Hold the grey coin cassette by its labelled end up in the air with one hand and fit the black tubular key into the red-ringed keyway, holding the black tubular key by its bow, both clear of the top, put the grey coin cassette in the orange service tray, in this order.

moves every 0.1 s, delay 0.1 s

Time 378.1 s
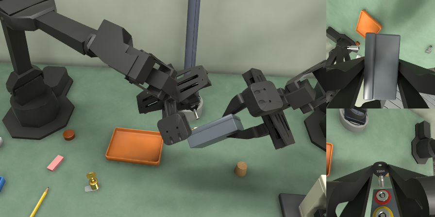C544 R518609368551577539583445499021 L532609349434573517524542413033

R503494484501500496500
R503494484500500497500
R503494487
R504493491498500498500
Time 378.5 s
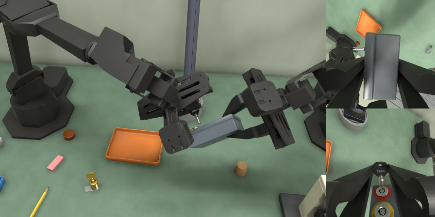C544 R519610364551575541583444498021 L532609349434573517524542413033

hold
R503491495
hold
hold
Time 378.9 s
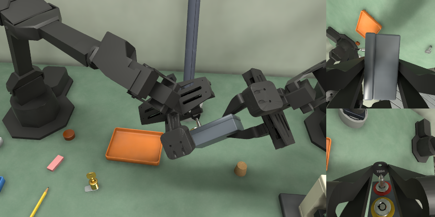C544 R519611363551576541583445499021 L532609349434573517524542413033

hold
R502490497
hold
R502491496497500498500
R503491495
R503491494
hold
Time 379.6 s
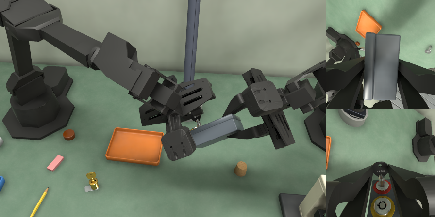C544 R519612362551577540584445499021 L532609349434573517524542413033

R503490496 L499484503
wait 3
R502490496
R503490495
R503490494
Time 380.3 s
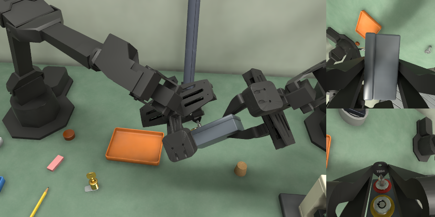C544 R520612362550577540584445500021 L532609349434574517524542413033

R503490493
R503491493 L498483504
R502492489497502497500 L497482509499502505500
R501493485496503497500 L496480514500503505500
